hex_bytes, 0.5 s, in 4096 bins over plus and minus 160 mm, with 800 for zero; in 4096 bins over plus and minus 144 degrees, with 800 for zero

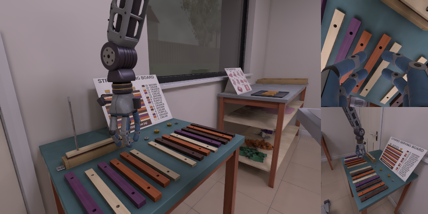R -114 210 463, 0 100 0, 27 0 96, 25, tips 18 -21 147, 18 21 146, -18 21 147, -18 -21 147. Base. Camera 1132, -1 23 97, 100 4 0

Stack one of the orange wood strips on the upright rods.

63E77E89A7FF7FD97CCC2800800800800800800800800800800800800800800800
